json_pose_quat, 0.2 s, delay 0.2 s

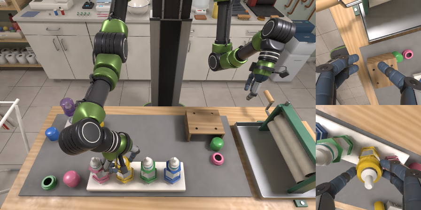R 737 -194 147, 0 0 -100, 47 -88 0, 43, tips 0 -30 144, 12 29 146, -12 31 146. L 473 298 234, 0 0 -100, 93 -36 0, 36, tips 0 27 145, 12 -27 147, -12 -26 147. Base. Camera 988 -83 734, -66 1 -75, 0 100 2
{"right": {"position": [0.737, -0.194, 0.147], "rotation": [0.001, 0.970, 0.242, 0.001], "gripper": 0.043, "thumb": [0.000, -0.030, 0.144], "index": [0.012, 0.029, 0.146], "middle": [-0.012, 0.031, 0.146]}, "left": {"position": [0.473, 0.298, 0.234], "rotation": [0.000, 0.826, 0.564, -0.001], "gripper": 0.036, "thumb": [0.000, 0.027, 0.145], "index": [0.012, -0.027, 0.147], "middle": [-0.012, -0.026, 0.147]}, "base": [0.000, 0.000, 0.000]}

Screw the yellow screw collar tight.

{"right": {"rotation": [0.001, 0.994, 0.108, 0.000], "gripper": 0.028, "thumb": [0.000, -0.015, 0.140], "index": [0.012, 0.017, 0.143], "middle": [-0.012, 0.016, 0.143]}, "left": {"index": [0.012, -0.027, 0.146]}}
